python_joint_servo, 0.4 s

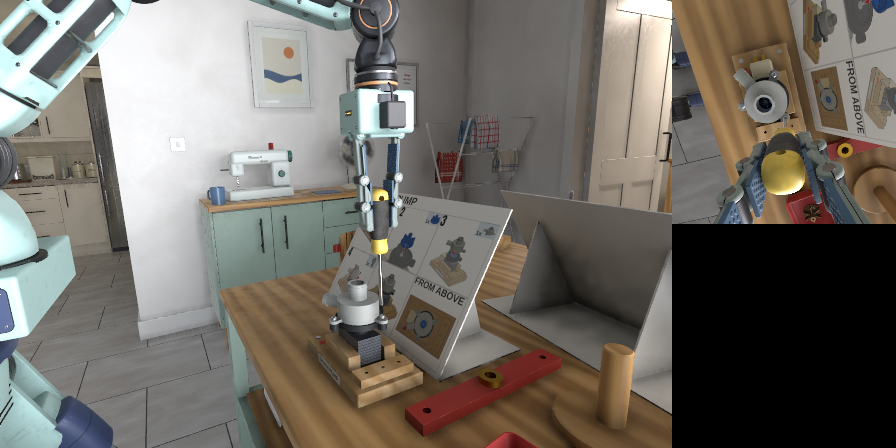R joints -1 37 -27 79 18 68 58, 575 -160 270, 0 0 -100, 100 6 0, 31. Torso joints 370. Base. Camera 287 -657 374, 39 90 -20, 91 -40 -4
arm.servo_j([-0.019, 0.653, -0.480, 1.377, 0.312, 1.187, 1.015])
arm.gripper.move(0.031)
torso.move(0.370)
base.move(0.000, 0.000, 0.000)

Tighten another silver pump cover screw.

arm.servo_j([0.116, 0.617, -0.268, 1.383, 0.169, 1.166, 0.142])
arm.gripper.move(0.022)
